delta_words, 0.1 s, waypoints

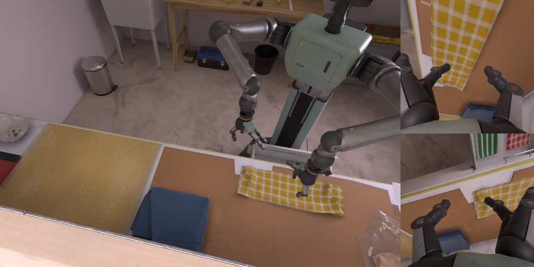R 216 993 717, 4 99 -15, 92 -9 -38, 67, tips 0 -43 145, 23 103 129, 0 42 147, -23 102 129. L 423 992 480, -8 100 3, -2 3 -100, 67, tips 0 43 145, 23 -102 129, 0 -41 146, -23 -102 129. Base. Camera 1979, 0 79 61, 100 -1 0

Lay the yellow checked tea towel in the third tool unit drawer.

R right 17 near 10 cw 1 tipright 1 open 1t500500500i500500500m500500500r500500500 L right 2 near 4 tipnear 1 cw 6 open 1t500501500i500500500m500500500r500500499 B500500500
